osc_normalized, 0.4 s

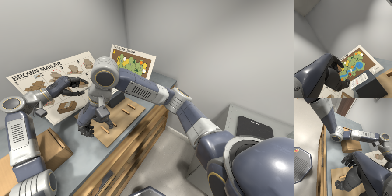R 373 68 1013, -1 -18 -98, 4 98 -18, 60, tips 15 9 124, 21 84 126, 4 84 125, -13 85 122, -28 87 109. L 638 136 1043, 41 -67 -61, -32 53 -79, 25, tips 15 -19 124, 15 -74 125, 6 -44 75, -10 -40 66, -21 -39 60. Base. Head -19 43. Camera 111 -27 1379, 69 -25 -68, -33 -94 0

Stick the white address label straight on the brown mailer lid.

[0.000, 0.000, 0.000, 0.000, 0.000, 0.000, -0.26, 0.000, 0.000, 0.000, 0.000, 0.000, 0.000, 0.000, 0.000, 0.000, 0.000, 0.000, 0.000, 0.000, 0.000, 0.000, 0.000, 0.000, 0.000, 0.000, 0.000, 0.000, 0.47, 0.000, 0.000, 0.000, 0.000, 0.000, 0.000, 0.000, 0.000, 0.000, 0.000, 0.000, 0.000, 0.000, 0.000, 0.000, 0.008, -0.008, -0.013, 0.000, 0.000]
